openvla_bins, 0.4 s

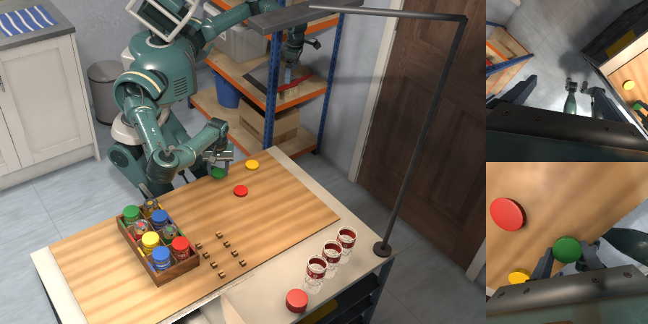R -93 38 1835, -3 75 66, -100 0 -5, 51. L 194 -354 1965, -4 75 67, -33 62 -71, 110. Base. Camera 1292, 4 -74 -67

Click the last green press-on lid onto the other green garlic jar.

103 149 58 128 128 128 93 128 128 128 128 128 128 255 128 128 128
